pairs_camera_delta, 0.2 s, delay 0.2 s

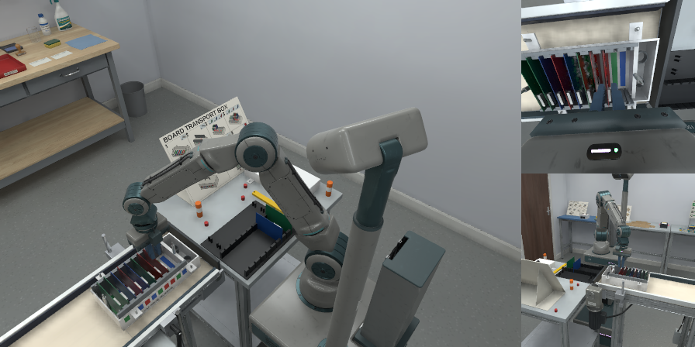R -318 237 1157, 1 76 64, 66 -49 57, 12. Base. Camera 1090, -1 -76 -65

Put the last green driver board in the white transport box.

position x=+81 y=-52 z=+24 rotation rx=+0.0 ry=+0.0 rz=-0.1 | base forward=+0 left=+0 turn_left=+0.0
